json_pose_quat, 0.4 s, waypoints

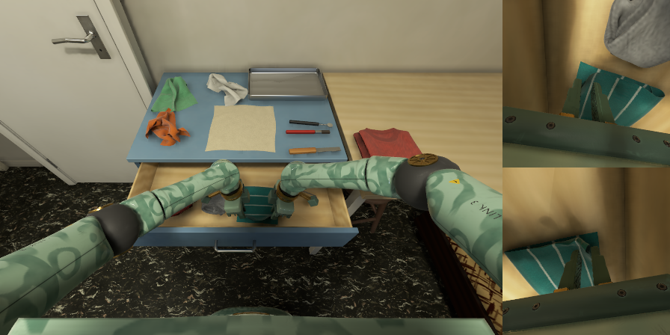R 449 -80 669, -9 21 -97, -99 3 10, 16. L 452 32 670, -10 -21 -97, 99 -3 -10, 16. Base. Head 0 54. Camera 139 0 1367, 59 0 -81, 0 -100 0
{"right": {"position": [0.449, -0.080, 0.669], "rotation": [0.040, -0.688, 0.716, 0.109], "gripper": 0.016}, "left": {"position": [0.452, 0.032, 0.670], "rotation": [0.038, 0.708, 0.696, -0.112], "gripper": 0.016}, "base": [0.000, 0.000, 0.000], "head": [0.001, 0.943]}

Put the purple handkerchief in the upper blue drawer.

{"right": {"position": [0.438, -0.079, 0.683], "rotation": [-0.006, -0.679, 0.718, 0.153]}, "left": {"position": [0.441, 0.033, 0.683], "rotation": [-0.007, 0.700, 0.698, -0.151]}}
